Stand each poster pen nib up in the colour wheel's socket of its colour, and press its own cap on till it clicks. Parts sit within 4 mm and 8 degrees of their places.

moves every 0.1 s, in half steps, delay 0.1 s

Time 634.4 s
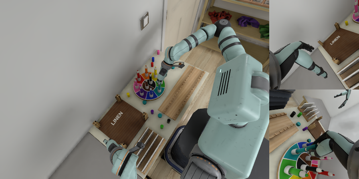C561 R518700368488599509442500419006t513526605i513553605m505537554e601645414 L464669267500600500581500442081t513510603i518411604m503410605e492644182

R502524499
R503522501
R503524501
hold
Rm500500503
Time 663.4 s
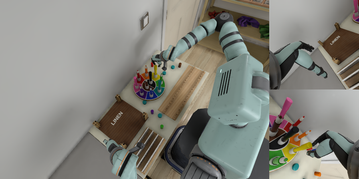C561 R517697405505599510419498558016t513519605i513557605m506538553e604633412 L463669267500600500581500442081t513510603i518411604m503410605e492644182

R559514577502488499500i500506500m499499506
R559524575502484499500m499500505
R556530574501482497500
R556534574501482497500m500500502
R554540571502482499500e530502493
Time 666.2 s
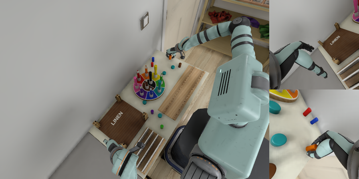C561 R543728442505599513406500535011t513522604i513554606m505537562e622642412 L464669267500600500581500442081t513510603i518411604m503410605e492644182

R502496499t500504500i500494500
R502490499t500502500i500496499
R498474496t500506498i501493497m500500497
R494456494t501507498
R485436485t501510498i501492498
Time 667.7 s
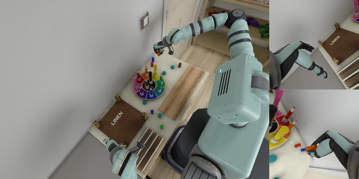C561 R515690418505599513407500535007t513524605i513550606m505537555e605630412 L464669267500600499581500442081t513510603i518411604m503410605e492644182

R428484439
R433496443e419498489
R445506452e430502488
R469518471e455510492
R489526488
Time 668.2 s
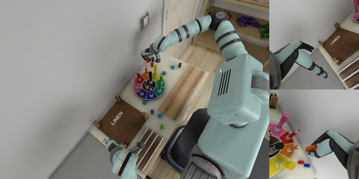C561 R498688404505599513407500536007t513524605i513550606m505537554e589629410 L463669267500600499581500442081t513510603i518411604m503410605e492644182

R498516496
hold
hold
hold
hold
R503506501500500504500t501512497i502488496
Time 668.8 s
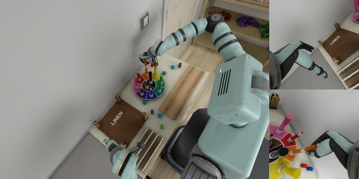C561 R496692403505599513406500535007t513524605i513550606m505537554e586631409 L464669267500600500581500442081t513510603i518411604m503410605e492644182

R504516500498500508500t501513496i502486495m500501499
R504524500
R504528500499500503500
R502526499m500500499
R502522499
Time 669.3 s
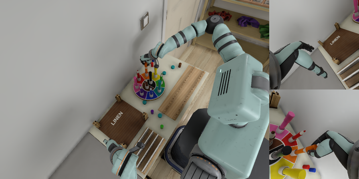C561 R496698403501599512407497536007t513525604i513550606m505538554e587635410 L464669267500600500581500442081t513510603i518411604m503410605e492644182

R502522499
R502522499
R504522498
R503524501
R504518503
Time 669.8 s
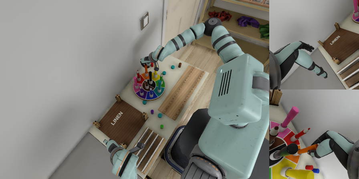C561 R496703402500599512407496535007t512524604i513550606m505538552e585638411 L464669267500600500581500442081t513510603i518411604m503410605e492644182

hold
hold
R504504503t501510498i501490497
R504492503t500504499i500497499m500500501
R504492503t500499500i500501500
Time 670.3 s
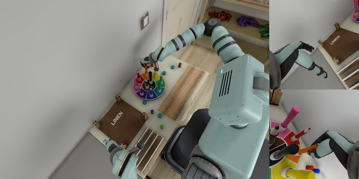C561 R496703402501599512407496535007t512524604i513550606m505538552e586638411 L463669267500600500581500442081t513510603i518411604m503410605e492644182

R505490502t500499500i500501500
R506476503t500498500i500502500
R509464509t500498500i500502500
R518476529502496499500t500495500i499507500m500500501
R527498551502492499500t501490500i500513500m500500503
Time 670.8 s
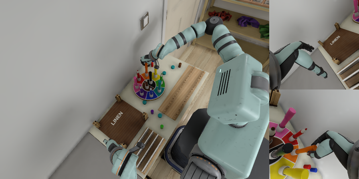C561 R497698405501599512406496535012t512521604i513553606m505539552e589635411 L464669267500600500581500442081t513510603i518411604m503410605e492644182

R533526566501484497500i500512499m500499505e536508508
R536550571500476496500t501495500m500498507
R535564565500474496500m500500505
R529568555501476497500m500500504
R519558535502482499500m500500503
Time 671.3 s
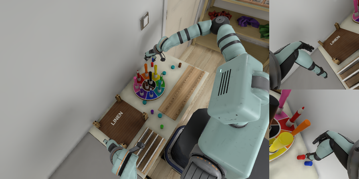C561 R505708421502599513402499519026t513512604i513565605m505537559e597639413 L464669267500600500581500442081t513510603i518411604m503410605e492644182

R511542517502490499500m500499502
R507522505
hold
R502498499
hold
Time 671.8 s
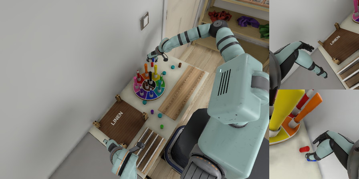C561 R508719426502599514401500510026t513512604i513566605m505537562e597644413 L464669267500600500581500442081t513510603i518411604m503410605e492644182

hold
hold
hold
hold
hold
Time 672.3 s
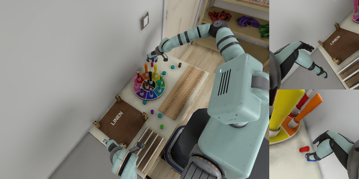C561 R507719426502599514401500510026t513512604i513566605m505537562e597645413 L464669267500600500581500442081t513510603i518411604m503410605e492644182

hold
hold
hold
hold
hold
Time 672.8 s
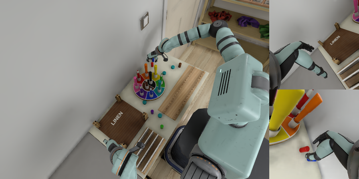C561 R507719426502599514401500510026t513512604i513566605m505537562e597645413 L464669267500600500581500442081t513510603i518411604m503410605e492644182

hold
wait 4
R501530497t500502500i500498500
R501558497t500505500i500495500
R501546497t500505500
R502520499t500505500i500496500
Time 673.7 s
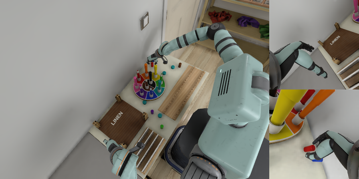C561 R507727426502599514401500510022t513515605i513563605m505537562e595648413 L464669267500600500581500442081t513510603i518411604m503410605e492644182

Rt500504500i500496500
Rt500504500
Rt500504500i500496500
Rt500504500i500497500
Rt500505500i500496500
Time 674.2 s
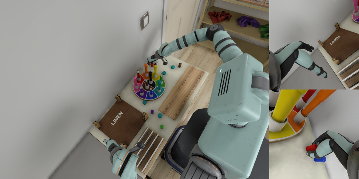C561 R507728426502599514401500510013t513521605i513558605m505537562e595650413 L464669267500600500581500442081t513510603i518411604m503410605e492644182

Rt500505500
R502494499t500504500i500496500
R502488499t500505500i500496500
R502472499500498500500t500501500i500499500
R501452497t500505498i500496499m500500499
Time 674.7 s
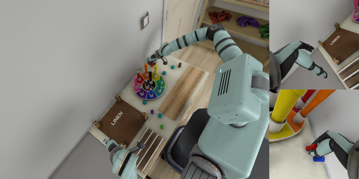C561 R507725426501599514400500510007t513526605i513554606m505537562e596649413 L464669267500600499581500442081t513510603i518411604m503410605e492644182

R502424495500496500500t500507497i501494498m500500497e509458500
R500402496500494500500t500508498i501493498e512448498
R495394491500492500500m500500497
R491392484500490500500m500500497
R481396474500486500500
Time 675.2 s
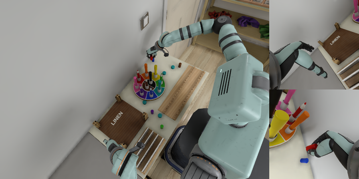C561 R506703425501599514400500505006t512527604i513554605m505537559e599638413 L464669267500600500581500442081t513510603i518411604m503410605e492644182

R470406461500486500500t501507498m500500497
R458426443500486500500
R446446429500486500500
R440470421500488500500e438486486
R438490418498488501500e427494482
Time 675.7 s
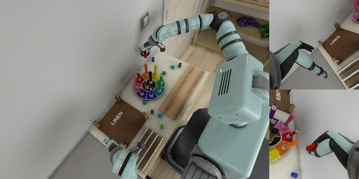C561 R495683410499599514400500491005t513527604i513554605m505537555e593631411 L464669267500600499581500442081t513510603i518411604m503410605e492644182

R441510425498490501500e431506482
R451528438500492500500e439516483
R471538459e458520489
R491538482e479518495
R500524496
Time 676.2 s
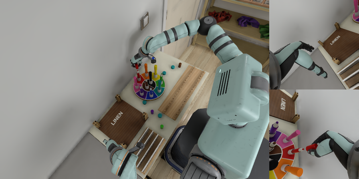C561 R482690394499599514401501484005t513527604i513554605m505537555e577632407 L463669267500600500581500442081t513510603i518411604m503410605e492644182

hold
R504498500
hold
hold
R505506502496498505500t502508498i501492498m500501499
R508516502493498508500t502512497i501489497
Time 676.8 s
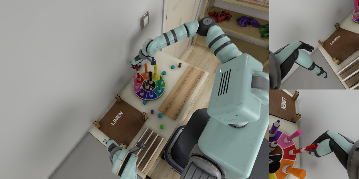C561 R482692394498599514401500484005t513527604i513554605m505537555e576633406 L463669267500600500581500442081t513510603i518411604m503410605e492644182

R506524503496500505500t502512496i501488496m500501498
R504530503i502488496
R502528499
R504524498
R504522498
